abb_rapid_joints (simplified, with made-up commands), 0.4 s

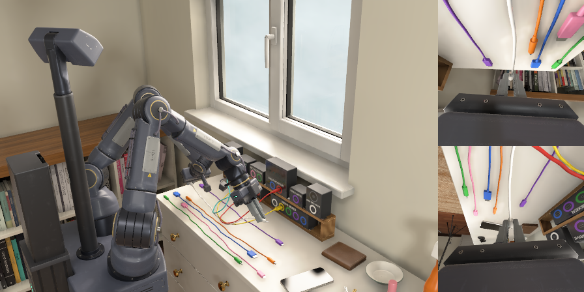R joints -57 49 -59 106 -18 39 90, 485 -230 112, 22 -50 -84, 92 40 0, 10. L joints -28 49 -16 102 -60 64 142, 474 237 56, 9 70 -71, -99 13 -1, 11. Torso joints 513. Base. Camera -311 -1281 927, 48 79 -39, 84 -54 -4
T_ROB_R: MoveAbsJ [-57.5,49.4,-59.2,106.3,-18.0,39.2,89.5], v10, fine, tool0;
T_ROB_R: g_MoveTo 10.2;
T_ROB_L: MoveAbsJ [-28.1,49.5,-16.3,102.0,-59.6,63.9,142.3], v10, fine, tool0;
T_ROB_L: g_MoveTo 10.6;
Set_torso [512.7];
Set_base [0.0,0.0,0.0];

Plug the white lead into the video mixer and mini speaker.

T_ROB_R: MoveAbsJ [-61.3,39.6,-59.1,108.9,-25.9,37.5,80.3], v150, fine, tool0;
T_ROB_R: g_MoveTo 0.3;
T_ROB_L: MoveAbsJ [-37.4,36.7,-11.2,110.0,-62.1,69.5,134.7], v300, fine, tool0;
T_ROB_L: g_MoveTo 0.2;
Set_base [-0.1,0.0,0.0];
